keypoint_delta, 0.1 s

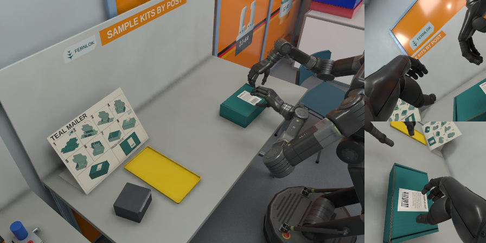R 391 964 1384, -8 100 -3, -93 -9 -36, 50, tips 11 15 127, 26 80 123, 2 79 125, -13 78 122, -28 80 110. L 345 924 1207, -72 46 52, 31 88 -35, 52, tips 15 -13 125, 21 -80 126, 4 -80 126, -13 -81 122, -28 -83 109. Base. Camera 1125, -1 66 75, 100 2 0

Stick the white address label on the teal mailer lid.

R537478530505500502496500498t502497499i497501501m501502500r500502499l500502500 L500500500499497502502505499t500500500i500500500m500500500r500500500 B500500500
